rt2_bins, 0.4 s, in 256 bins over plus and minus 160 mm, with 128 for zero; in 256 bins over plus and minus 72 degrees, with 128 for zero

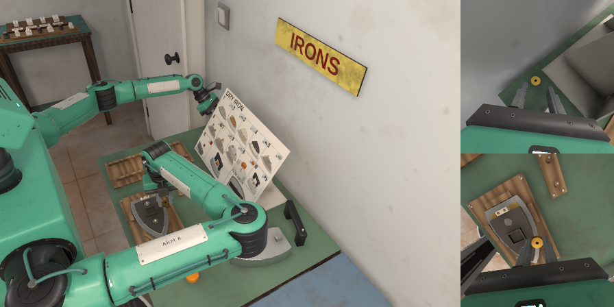R 414 59 74, 1 0 -100, 96 -29 1, 23. L 814 384 52, 37 -49 -79, -80 -61 0, 40. Base. Camera 201 -642 936, 41 62 -67, 85 -52 4

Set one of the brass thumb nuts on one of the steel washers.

0 97 114 124 129 128 152 221 128 128 128 128 128 128 162 128 128 128
